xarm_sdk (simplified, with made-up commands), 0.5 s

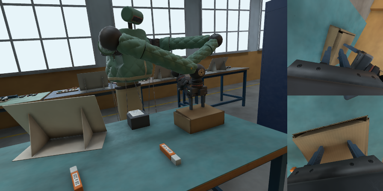R 769 9 905, -3 0 -100, 20 98 0, 76. L 665 72 945, 64 -8 -76, 76 -4 64, 25. Base. Camera 1353 -713 1203, -83 51 -22, 54 84 -10
right.set_servo_cartesian([768.6, 8.8, 904.6, -179.9, -1.7, 168.6])
right.set_gripper_position(588)
left.set_servo_cartesian([664.9, 72.1, 945.5, 139.8, 2.2, 85.1])
left.set_gripper_position(191)
base.move(0.0, 0.0, 0.0)

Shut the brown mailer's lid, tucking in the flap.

right.set_servo_cartesian([756.8, 10.3, 885.3, -179.9, 0.0, 168.6])
left.set_servo_cartesian([635.1, 81.9, 961.1, 147.5, 6.5, 104.9])
left.set_gripper_position(232)
base.move(0.0, 0.1, 0.0)
